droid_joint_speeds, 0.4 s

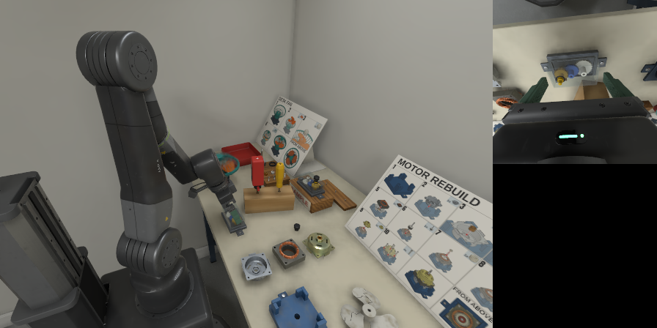R joints -51 15 133 -36 24 81, 324 158 59, 31 1 -95, -2 100 0, 110. Torso joints 426. Base. Camera 146 -472 649, 30 80 -52, 93 -37 -2

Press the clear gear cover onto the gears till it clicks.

[0.06, 0.11, 0.08, -0.31, -0.17, 0.28, 0.00, 0.000, 0.000, 0.000, 0.000]
